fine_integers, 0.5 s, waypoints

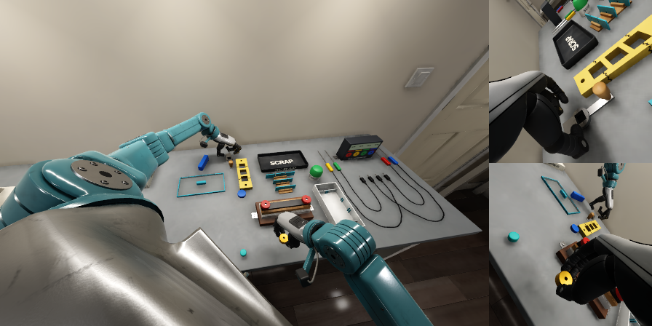R 320 93 73, 0 0 -100, 34 94 0, 20, tips 14 28 124, 24 63 126, 7 63 125. L 495 520 24, 0 0 -100, -84 55 0, 27, tips 16 -18 106, 16 -76 107, 6 -44 74. Base. Head 42 45. Camera 100 55 578, 52 48 -71, 67 -74 0
31976,9323,7291,5384,30931,8,2007,1407,2804,12440,2408,6296,12565,669,6327,12470,49533,52049,2424,14943,-27621,31,2749,1590,-1752,10635,1612,-7633,10736,610,-4368,7426,0,0,0,7392,7860

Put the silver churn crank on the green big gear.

31955,9331,7383,5383,30932,9,564,1688,4415,12025,2264,5364,12276,635,5665,12205,49668,51901,-176,14962,-27657,42,2774,1579,-1721,10618,1593,-7674,10728,592,-4339,7423,-37,29,2,7388,7861
